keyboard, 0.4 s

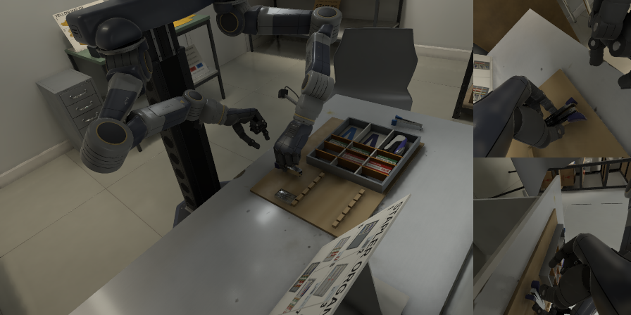R -14 565 797, 54 71 -46, 69 -5 73, 18, tips 15 24 124, 15 70 125, 6 44 74, -10 40 66, -21 39 60. L 55 603 710, 0 100 0, 77 0 64, 10, tips 15 -28 125, 15 -61 126, 7 -44 69, -10 -41 61, -21 -40 56. Base. Camera 1397, -10 61 79, 99 16 0

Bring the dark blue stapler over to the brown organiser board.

R> x6 thumb -1 6 0 index 0 -4 0 L> d1 f6 s1 x10
